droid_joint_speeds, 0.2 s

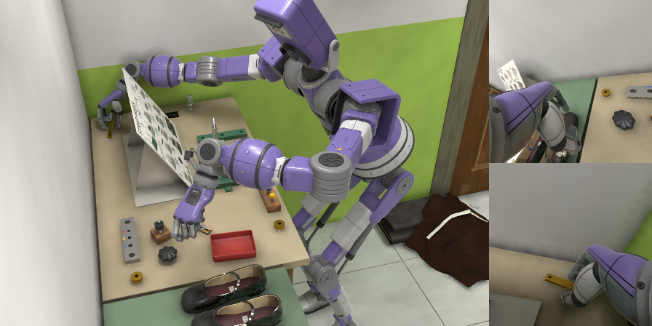R joints 84 54 -18 31 78 -60 -15, 598 -579 17, 15 38 -91, 93 -38 -1, 17, tips 15 23 124, 15 68 125, 7 44 74, -10 40 66. L joints 130 46 -95 101 58 -86 86, 603 218 141, 0 0 -100, -87 -50 0, 20, tips 17 -22 106, 17 -71 107, 6 -43 74, -10 -40 66. Torso joints 346. Base. Camera 936 1258 1155, -35 -73 -59, -89 45 -3

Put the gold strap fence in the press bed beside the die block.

[0.04, -0.05, 0.01, -0.13, 0.00, 0.03, -0.10, 0.89, -0.002, 0.001, 0.007, -0.005, 0.010, 0.009, -0.002, 0.000, 0.007, 0.005, 0.000, 0.007, 0.00, -0.01, 0.00, -0.01, 0.00, 0.00, 0.00, 0.80, 0.000, 0.000, 0.000, 0.000, 0.000, 0.000, 0.000, 0.000, 0.000, 0.000, 0.000, 0.000, 0.000, 0.000, 0.000, 0.00]
